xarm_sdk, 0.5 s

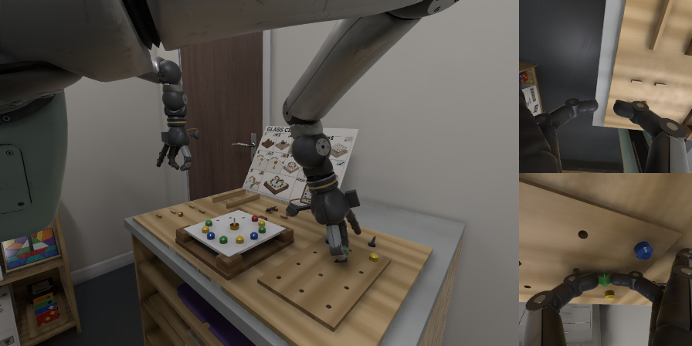R 553 -249 22, 18 -29 -94, 92 38 6, 13, tips 0 -17 129, 23 94 136, 0 13 130, -23 92 138. L 485 324 126, 0 -1 -100, 7 -100 1, 18, tips 0 19 129, 23 -103 129, 0 -17 130, -23 -102 129. Base. Camera 93 -452 303, 69 69 -22, 71 -71 0
right.set_servo_cartesian([553.3, -248.6, 22.5, 176.3, 20.0, 111.3])
right.set_gripper_position(87)
right.move_thumb(0.0, -17.4, 128.6)
right.move_index(23.0, 94.1, 136.4)
right.move_middle(0.0, 13.3, 130.0)
right.move_ring(-23.0, 91.6, 137.5)
left.set_servo_cartesian([485.4, 324.2, 126.0, 179.7, 0.2, 3.8])
left.set_gripper_position(121)
left.move_thumb(0.0, 19.1, 129.0)
left.move_index(23.0, -102.6, 129.0)
left.move_middle(0.0, -16.6, 130.2)
left.move_ring(-23.0, -102.3, 129.3)
base.move(0.0, 0.0, 0.0)

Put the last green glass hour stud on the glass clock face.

right.set_servo_cartesian([553.1, -248.7, 23.2, 176.4, 19.9, 111.4])
right.set_gripper_position(0)
right.move_thumb(0.0, -16.3, 128.1)
right.move_index(23.0, 96.6, 134.3)
right.move_middle(0.0, 10.3, 128.9)
right.move_ring(-23.0, 91.2, 137.7)
left.set_servo_cartesian([485.5, 324.1, 125.9, 179.6, 0.2, 3.8])
left.set_gripper_position(120)
left.move_thumb(0.0, 19.0, 129.0)
left.move_index(23.0, -102.7, 128.9)
left.move_middle(0.0, -16.1, 130.4)
left.move_ring(-23.0, -102.9, 128.7)
base.move(-0.1, 0.1, 0.0)
